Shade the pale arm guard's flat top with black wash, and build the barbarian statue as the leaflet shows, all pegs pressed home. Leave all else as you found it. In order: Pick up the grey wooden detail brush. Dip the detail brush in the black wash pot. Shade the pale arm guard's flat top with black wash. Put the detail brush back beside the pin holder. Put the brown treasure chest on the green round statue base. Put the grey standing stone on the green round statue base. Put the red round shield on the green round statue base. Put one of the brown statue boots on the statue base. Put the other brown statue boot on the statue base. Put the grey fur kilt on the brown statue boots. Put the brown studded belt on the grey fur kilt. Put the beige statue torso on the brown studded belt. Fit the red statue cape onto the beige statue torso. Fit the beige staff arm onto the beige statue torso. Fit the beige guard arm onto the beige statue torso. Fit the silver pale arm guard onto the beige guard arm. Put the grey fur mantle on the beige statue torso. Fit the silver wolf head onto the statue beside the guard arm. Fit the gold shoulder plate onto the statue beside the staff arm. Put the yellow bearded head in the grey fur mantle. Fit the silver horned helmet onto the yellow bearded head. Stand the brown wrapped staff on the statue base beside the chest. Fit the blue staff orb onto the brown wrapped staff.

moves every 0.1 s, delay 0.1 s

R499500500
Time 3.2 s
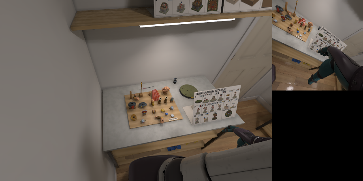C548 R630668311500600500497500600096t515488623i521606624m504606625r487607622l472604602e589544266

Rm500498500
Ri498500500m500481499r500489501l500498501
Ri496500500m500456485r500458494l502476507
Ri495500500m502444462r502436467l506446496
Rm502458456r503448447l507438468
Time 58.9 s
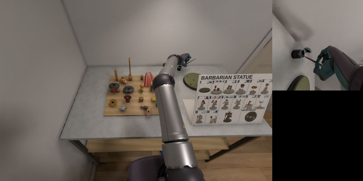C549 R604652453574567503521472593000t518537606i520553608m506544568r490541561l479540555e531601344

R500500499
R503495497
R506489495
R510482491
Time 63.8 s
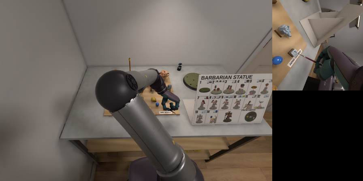C549 R548650340501584446600500502000t518537606i519553608m506544568r490541561l479540555e488557297

R501503500
hold
hold
hold
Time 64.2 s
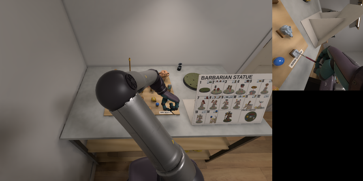C549 R548651340501584446600500502000t518537606i519553608m506544568r490541561l479540555e488557298

R502499494
R503499490
R503499493
R503500499
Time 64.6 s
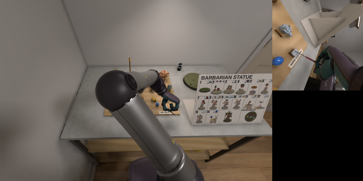C549 R549651338501584446600500502000t518537606i519553608m506544568r490541561l479540555e488556296

R502500506
R501500509
R500500509
R500499508
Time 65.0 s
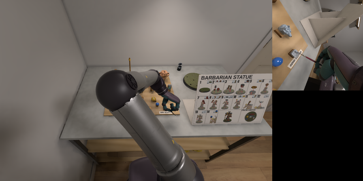C549 R549651340501584446600500502000t518537606i519553608m506544568r490541561l479540555e488558298

R501500502
R501500497
R501500492
R501499489
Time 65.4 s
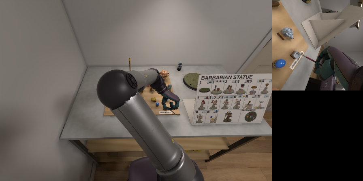C549 R549651341501584446600500502000t518537606i519553608m506544568r490541561l479540555e488558298

R501499489
R501499490
R501499496
R501500501
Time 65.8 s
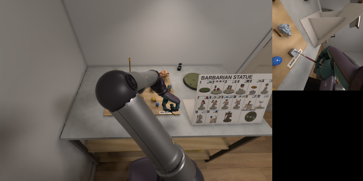C549 R549651338501584446600500502000t518537606i519553608m506544568r490541561l479540555e488556296

R500500507
R500500509t499502498
R500499509
R501499508
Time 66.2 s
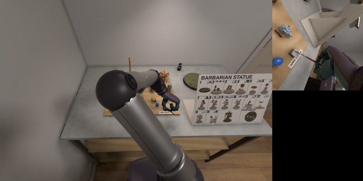C549 R549651340501584446600500502000t518537606i519553608m506544568r490541561l479540555e488558298

R500500505
R500500502
R500500498
R500500494
